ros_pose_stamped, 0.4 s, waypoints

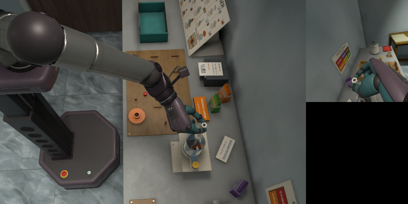R 623 -253 382, 77 -5 -64, -6 -100 1, 3, tips 15 34 124, 16 60 125, 7 45 63, -10 43 56, -22 41 51. Base. Camera 437 -541 1163, 4 43 -90, 100 -6 1
pose: {position: {x: 0.6230, y: -0.2527, z: 0.3820}, orientation: {x: 0.905, y: -0.024, z: 0.424, w: 0.017}}
gripper: {position: 0.0033}
thumb: {thumb_x: 0.0154, thumb_y: 0.0343, thumb_z: 0.1241}
index: {index_x: 0.0160, index_y: 0.0601, index_z: 0.1254}
middle: {middle_x: 0.0067, middle_y: 0.0450, middle_z: 0.0630}
ring: {ring_x: -0.0100, ring_y: 0.0432, ring_z: 0.0558}
little: {little_x: -0.0219, little_y: 0.0414, little_z: 0.0507}
base: {forward: 0.0000, left: 0.0000, turn_left: 0.000}

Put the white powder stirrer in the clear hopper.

pose: {position: {x: 0.6243, y: -0.2538, z: 0.3720}, orientation: {x: 0.905, y: -0.024, z: 0.424, w: 0.017}}
gripper: {position: 0.0000}
thumb: {thumb_x: 0.0162, thumb_y: 0.0465, thumb_z: 0.1205}
index: {index_x: 0.0177, index_y: 0.0483, index_z: 0.1215}
middle: {middle_x: 0.0067, middle_y: 0.0450, middle_z: 0.0629}
ring: {ring_x: -0.0102, ring_y: 0.0434, ring_z: 0.0557}
little: {little_x: -0.0215, little_y: 0.0414, little_z: 0.0507}
base: {forward: -0.0001, left: -0.0001, turn_left: 0.000}
